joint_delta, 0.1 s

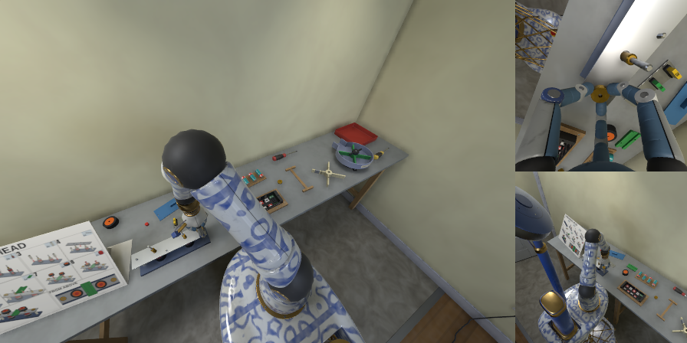R joints -32 31 -8 122 18 27 5, 409 182 90, 0 8 -100, 100 5 1, 23, tips 0 -21 146, 16 9 145, -17 10 146. Torso joints 580. Base. Camera 10 113 804, 59 -32 -74, -48 -88 0

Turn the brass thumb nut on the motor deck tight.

R490499488501510503531485t500507498i492495496m509494496
